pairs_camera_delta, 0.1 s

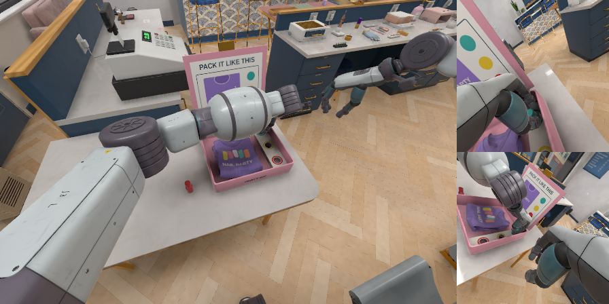R 387 -154 639, 0 62 78, -76 -50 40, 25, tips 21 35 154, 30 81 155, 6 81 154. L 158 -116 797, -1 61 79, 37 74 -56, 21, tips 22 -37 154, 30 -78 155, 5 -80 155. Base. Head -20 52. Camera 621, 0 -62 -79

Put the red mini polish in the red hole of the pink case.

R: thumb thumb_x=+0 thumb_y=+0 thumb_z=+0 index index_x=+0 index_y=+0 index_z=+0 middle middle_x=+0 middle_y=+0 middle_z=+1 | L: position x=+0 y=-2 z=-3 grip=+1 thumb thumb_x=-1 thumb_y=+0 thumb_z=+0 index index_x=+0 index_y=+0 index_z=+0 middle middle_x=+1 middle_y=+1 middle_z=+0 | base forward=+0 left=+0 turn_left=+0.0 | head pan=+0.1 tilt=+0.0
